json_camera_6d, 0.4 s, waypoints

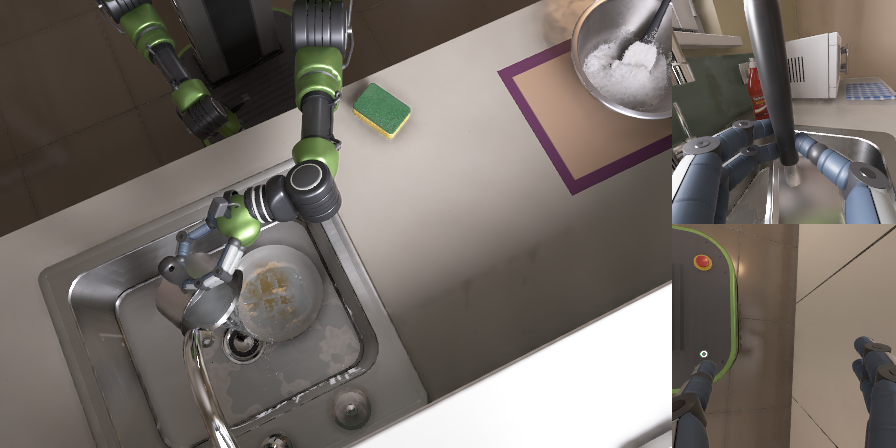R -215 -215 1466, 46 28 85, 53 68 -51, 126, tips 0 -75 146, 12 74 147, -12 74 147. L -229 81 884, -64 76 -10, -73 -56 39, 12, tips 0 17 144, 12 -16 145, -12 -9 142. Camera 1933, 0 -25 -97
{"right": {"position": [-0.215, -0.215, 1.466], "rotation": [0.718, -0.675, -0.167, 0.525, 0.684, -0.507], "gripper": 0.126, "thumb": [0.000, -0.075, 0.146], "index": [0.012, 0.074, 0.147], "middle": [-0.012, 0.074, 0.147]}, "left": {"position": [-0.229, 0.081, 0.884], "rotation": [-0.238, -0.321, -0.917, -0.730, -0.564, 0.387], "gripper": 0.012, "thumb": [0.000, 0.017, 0.144], "index": [0.012, -0.016, 0.145], "middle": [-0.012, -0.009, 0.142]}}

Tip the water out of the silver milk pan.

{"right": {"position": [-0.215, -0.215, 1.465], "rotation": [0.719, -0.675, -0.165, 0.525, 0.683, -0.507], "gripper": 0.126, "thumb": [0.000, -0.075, 0.146], "index": [0.012, 0.074, 0.147], "middle": [-0.012, 0.074, 0.147]}, "left": {"position": [-0.196, 0.082, 0.867], "rotation": [0.009, -0.113, -0.994, -0.749, -0.659, 0.068], "gripper": 0.000, "thumb": [0.000, -0.006, 0.134], "index": [0.012, 0.003, 0.136], "middle": [-0.012, 0.004, 0.136]}}
